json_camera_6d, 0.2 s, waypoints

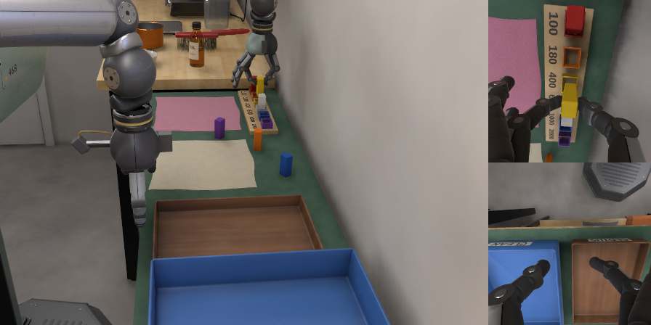R -175 71 895, -3 87 49, -18 -48 86, 52, tips 0 -35 145, 23 103 129, 0 34 147, -23 103 129. L 48 -248 1607, -3 87 49, 99 -4 12, 14, tips 0 17 144, 23 -77 145, 0 -15 146, -23 -77 145. Base. Camera 664, 3 -87 -49
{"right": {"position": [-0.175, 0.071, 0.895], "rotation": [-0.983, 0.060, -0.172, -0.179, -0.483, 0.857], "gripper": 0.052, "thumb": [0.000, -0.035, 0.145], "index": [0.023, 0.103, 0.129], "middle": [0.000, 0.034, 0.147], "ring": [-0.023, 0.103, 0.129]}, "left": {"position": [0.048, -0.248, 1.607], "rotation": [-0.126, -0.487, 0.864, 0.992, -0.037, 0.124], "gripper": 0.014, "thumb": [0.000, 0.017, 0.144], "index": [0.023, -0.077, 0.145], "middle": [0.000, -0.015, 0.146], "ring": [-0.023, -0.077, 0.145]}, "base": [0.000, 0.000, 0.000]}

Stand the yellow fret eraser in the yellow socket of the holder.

{"right": {"position": [-0.175, 0.070, 0.895], "rotation": [-0.984, 0.059, -0.167, -0.175, -0.480, 0.860], "gripper": 0.052, "thumb": [0.000, -0.035, 0.145], "index": [0.023, 0.103, 0.129], "middle": [0.000, 0.034, 0.147], "ring": [-0.023, 0.103, 0.129]}, "left": {"position": [0.047, -0.241, 1.610], "rotation": [-0.133, -0.488, 0.862, 0.991, -0.044, 0.128], "gripper": 0.000, "thumb": [0.000, 0.005, 0.140], "index": [0.023, -0.077, 0.145], "middle": [0.000, 0.004, 0.138], "ring": [-0.023, -0.077, 0.145]}, "base": [-0.001, 0.000, 0.000]}
